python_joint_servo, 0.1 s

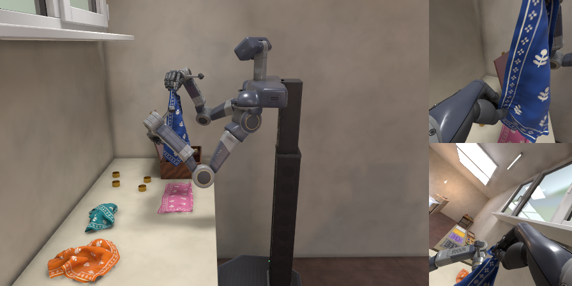R joints 19 73 -33 94 105 -65 -21, 426 62 1333, 3 76 -64, 2 64 76, 0, tips 16 44 122, 22 50 126, 3 47 126, -13 47 122, -27 49 109. L joints 30 46 -20 93 81 -103 0, 464 112 1104, -32 -56 -76, -73 66 -18, 0, tips 16 -38 126, 22 -50 126, 4 -48 125, -12 -47 122, -28 -49 109. Torso joints 612. Base. Camera 42 1574 1542, 12 -95 -29, -99 -13 0
right.servo_j([0.329, 1.277, -0.572, 1.636, 1.831, -1.138, -0.372])
right.gripper.move(0.000)
right.move_thumb(0.016, 0.044, 0.122)
right.move_index(0.022, 0.050, 0.126)
right.move_middle(0.003, 0.047, 0.126)
right.move_ring(-0.013, 0.047, 0.122)
right.move_little(-0.027, 0.049, 0.109)
left.servo_j([0.518, 0.797, -0.357, 1.616, 1.410, -1.794, 0.002])
left.gripper.move(0.000)
left.move_thumb(0.016, -0.038, 0.126)
left.move_index(0.022, -0.050, 0.126)
left.move_middle(0.004, -0.048, 0.125)
left.move_ring(-0.012, -0.047, 0.122)
left.move_little(-0.028, -0.049, 0.109)
torso.move(0.612)
base.move(0.000, 0.000, 0.000)

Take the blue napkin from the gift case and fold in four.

right.servo_j([0.354, 1.265, -0.586, 1.663, 1.801, -1.138, -0.354])
right.move_thumb(0.021, 0.075, 0.103)
right.move_index(0.018, 0.026, 0.113)
right.move_middle(0.005, 0.036, 0.119)
right.move_little(-0.028, 0.049, 0.109)
left.servo_j([0.553, 0.801, -0.337, 1.642, 1.405, -1.806, 0.012])
left.move_thumb(0.021, -0.080, 0.101)
left.move_index(0.018, -0.026, 0.113)
left.move_middle(0.005, -0.037, 0.119)
